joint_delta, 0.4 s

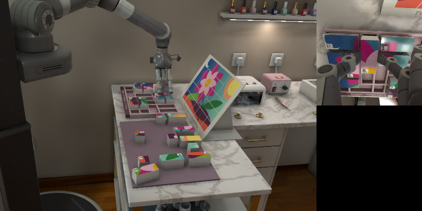R joints -30 79 -56 74 49 69 71, 728 -10 91, 4 -2 -100, -57 -82 0, 33, tips 0 -30 175, 30 103 174, 0 26 178, -30 98 176. Torso joints 868. Base. Camera -403 -1050 717, 66 61 -44, 70 -71 6

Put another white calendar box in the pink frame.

R484500503527532457499485t500509498i500505497m500487496r500500500 B500500500
